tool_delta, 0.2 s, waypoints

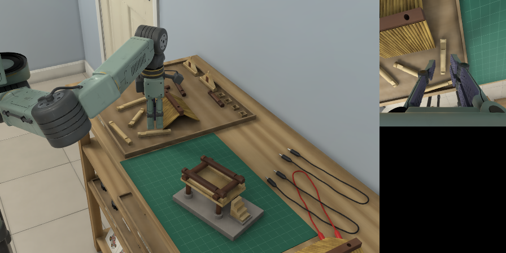R -96 719 1096, 0 100 0, 21 0 -98, 32. Base. Camera 779, 1 56 83, 100 -1 0

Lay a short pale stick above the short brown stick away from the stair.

R500501521 B500500500
